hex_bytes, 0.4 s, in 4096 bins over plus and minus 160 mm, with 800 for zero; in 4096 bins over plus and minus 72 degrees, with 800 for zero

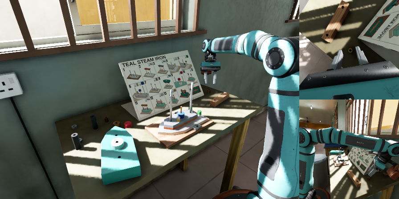R 360 376 971, -5 90 -44, -99 0 11, 41. Camera 448, -2 44 90, 100 5 0

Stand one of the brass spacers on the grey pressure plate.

78E819934800800800AE7
